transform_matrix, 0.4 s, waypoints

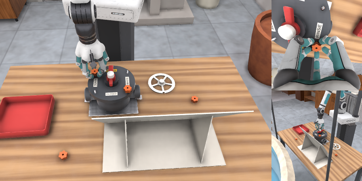R 396 84 128, 0 0 -100, -49 -87 0, 34, tips 0 -25 147, 24 -8 147, 15 20 147, -15 20 147, -25 -8 146. Camera 969 345 724, -64 -11 -76, -17 99 1
matrix: 0.872 -0.490 0.001 0.396 -0.490 -0.872 0.001 0.084 0.001 -0.001 -1.000 0.128; gripper: 0.034; thumb: 0.000 -0.025 0.147; index: 0.024 -0.008 0.147; middle: 0.015 0.020 0.147; ring: -0.015 0.020 0.147; little: -0.025 -0.008 0.146

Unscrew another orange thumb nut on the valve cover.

matrix: 0.773 -0.634 0.000 0.396 -0.634 -0.773 0.000 0.084 0.001 0.000 -1.000 0.126; gripper: 0.010; thumb: 0.000 -0.020 0.147; index: 0.018 -0.006 0.146; middle: 0.011 0.015 0.147; ring: -0.011 0.015 0.146; little: -0.018 -0.006 0.147
